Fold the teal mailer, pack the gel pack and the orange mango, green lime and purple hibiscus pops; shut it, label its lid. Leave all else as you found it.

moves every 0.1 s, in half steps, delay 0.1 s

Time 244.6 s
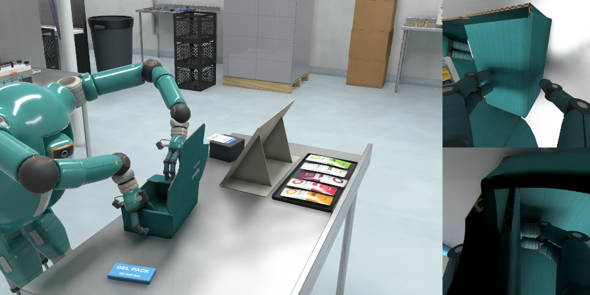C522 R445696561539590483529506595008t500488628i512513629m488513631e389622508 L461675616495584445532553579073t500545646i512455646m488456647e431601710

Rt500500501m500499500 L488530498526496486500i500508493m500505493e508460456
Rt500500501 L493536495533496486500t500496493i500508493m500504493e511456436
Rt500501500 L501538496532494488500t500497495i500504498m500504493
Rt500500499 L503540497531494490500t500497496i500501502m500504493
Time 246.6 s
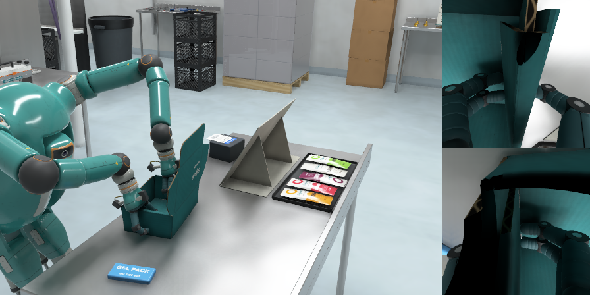C522 R445696561539590483529506595008t500488628i512513629m488513631e389622508 L462694618522597493530500596021t500517626i512477636m488480628e435590679

L502500501497500497500t500489497i500512489
L501498498497500497500i500506496m500511497
L501500498499500496500t500489496i500506498m500513495
Lt500488494i500507497m500515493
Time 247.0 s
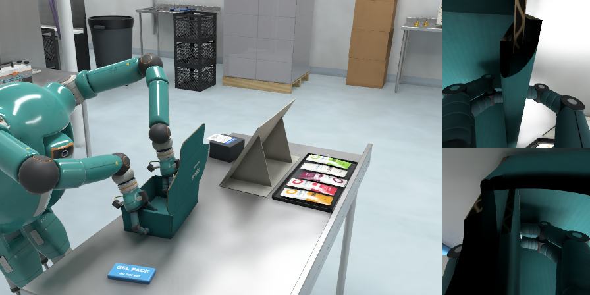C522 R445696561539590483529506595008t500488628i512513629m488512631e389622508 L462693619525596492530500596005t500510625i512487627m488488628e434589680

Lt500487493i500509497m500516492
Lt500486492m500517491
L503504499
Lm500517490
hold
L503506499501500498500
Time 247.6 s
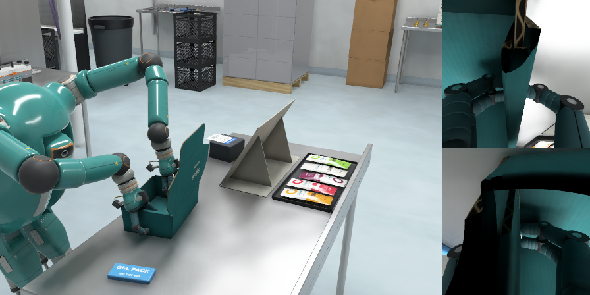C522 R445696561539590483529506595008t500488628i512513629m488512631e389622508 L462693619526596492530500596004t500509626i512488629m488488630e434589680

L500508500500498489500
Rt500501499 L497508501500496483500
L493510502501496479500i500508497m500518488
L493512502503496480500
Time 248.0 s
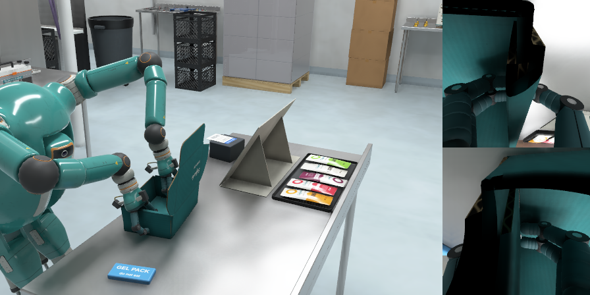C522 R445696561539590483529506595008t500488628i512513629m488512631e389622508 L462693619534594492529498596004t500509626i512488628m488488630e434588679

L493516502500498487500
Rt500501500 L494522500500498494500t500485490i500507498
L493526502
L493530502502500501500t500486491i500511494m500516491
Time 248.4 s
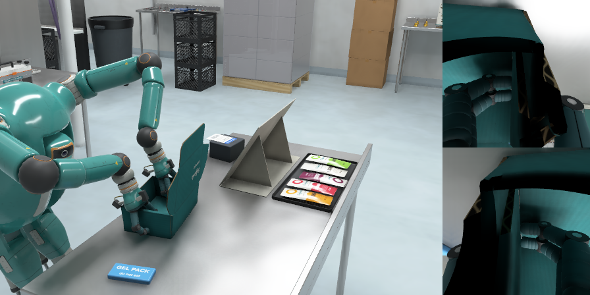C522 R445696561539590483529506595008t500488628i512513629m488512631e389622508 L462693619544590493527495596005t500510626i512488628m488488630e434588676

L493536502
L493538502
L495534502
Rm500499499
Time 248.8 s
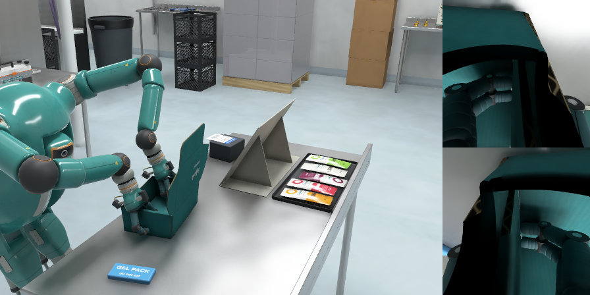C522 R445696561539590483529506595008t500488628i512513629m488513631e389622508 L462695619545589493527495596005t500510626i512488627m488489629e434590676

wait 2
L495528502t500486493i500509497m500514494
Lt500488494i500507498m500513495
L495526502t500489495i500506498m500512496
Lt500490495i500505498m500511496
Lt500491496m500510496
Rm500499500 Lt500492497i500504499m500509497
Li500503499
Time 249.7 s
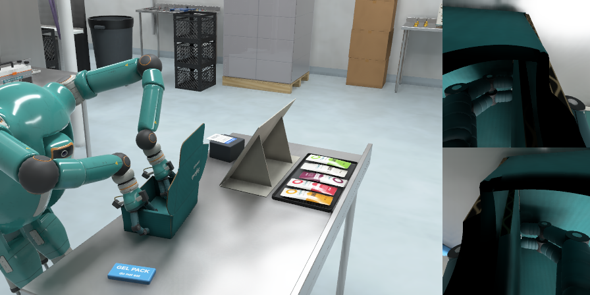C522 R445696561539590483529506595008t500488628i512513629m488513630e389622508 L462695619544589493527495596005t500511626i512489627m488489629e434590676

hold
Lt500493497m500508497
R499520497 L497524503t500496499i500501500m500504499
R499524497 L497526503t500500499i500501500m500501500
